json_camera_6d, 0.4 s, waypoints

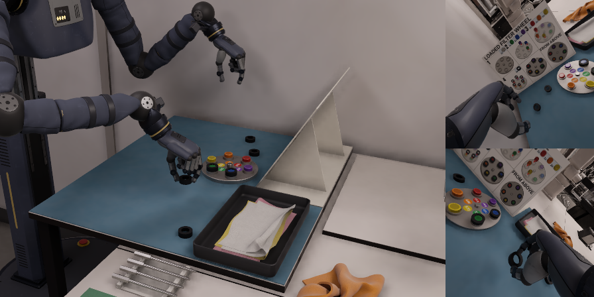R -96 75 1303, -2 91 41, 99 7 -11, 17, tips 15 24 124, 16 67 125, 7 45 63, -10 42 56, -22 42 51. L 26 -222 1607, -2 91 41, -92 -17 34, 27, tips 15 -18 125, 15 -76 126, 6 -43 74, -10 -40 66, -22 -39 59. Base. Camera 670, 2 -91 -41
{"right": {"position": [-0.096, 0.075, 1.303], "rotation": [0.125, -0.409, 0.904, 0.992, 0.066, -0.107], "gripper": 0.017, "thumb": [0.015, 0.024, 0.124], "index": [0.016, 0.067, 0.125], "middle": [0.007, 0.045, 0.063], "ring": [-0.010, 0.042, 0.056], "little": [-0.022, 0.042, 0.051]}, "left": {"position": [0.026, -0.222, 1.607], "rotation": [-0.383, 0.376, -0.844, -0.923, -0.174, 0.342], "gripper": 0.027, "thumb": [0.015, -0.018, 0.125], "index": [0.015, -0.076, 0.126], "middle": [0.006, -0.043, 0.074], "ring": [-0.010, -0.040, 0.066], "little": [-0.022, -0.039, 0.059]}, "base": [0.000, 0.000, 0.000]}

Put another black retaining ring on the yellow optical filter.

{"right": {"position": [-0.045, 0.009, 1.439], "rotation": [0.054, -0.413, 0.909, 0.998, 0.041, -0.041], "gripper": 0.002, "thumb": [0.016, 0.034, 0.122], "index": [0.017, 0.056, 0.123], "middle": [0.007, 0.045, 0.063], "ring": [-0.010, 0.043, 0.056], "little": [-0.022, 0.042, 0.051]}, "left": {"position": [0.026, -0.222, 1.607], "rotation": [-0.384, 0.376, -0.844, -0.923, -0.174, 0.343], "gripper": 0.027, "thumb": [0.015, -0.018, 0.124], "index": [0.015, -0.076, 0.126], "middle": [0.006, -0.043, 0.074], "ring": [-0.010, -0.040, 0.065], "little": [-0.021, -0.039, 0.060]}, "base": [0.000, 0.000, 0.000]}
